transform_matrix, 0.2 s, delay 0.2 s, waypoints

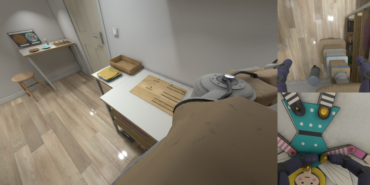R -111 -711 20, 0 0 -100, 99 13 0, 18, tips 0 -17 129, 0 17 130. L 384 142 410, 0 0 -100, 0 -100 0, 126, tips 0 75 146, 0 -74 147. Base. Head -50 45. Camera 69 -66 585, 45 -54 -71, -77 -64 0
right matrix: -0.127 0.992 0.003 -0.111 0.992 0.127 0.003 -0.711 0.003 0.004 -1.000 0.020; gripper: 0.018; thumb: 0.000 -0.017 0.129; index: 0.000 0.017 0.130
left matrix: 1.000 0.000 -0.001 0.384 0.000 -1.000 0.001 0.142 -0.001 -0.001 -1.000 0.410; gripper: 0.126; thumb: 0.000 0.075 0.146; index: 0.000 -0.074 0.147
base: 0.000 0.000 0.000
head: -0.874 0.785

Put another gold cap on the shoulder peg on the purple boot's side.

right matrix: -0.140 0.990 0.001 -0.110 0.990 0.140 -0.003 -0.712 -0.003 0.001 -1.000 0.019; gripper: 0.024; thumb: 0.000 -0.021 0.130; index: 0.000 0.021 0.130
left matrix: 1.000 0.000 0.000 0.384 0.000 -1.000 0.000 0.142 0.000 0.000 -1.000 0.410
head: -0.871 0.785
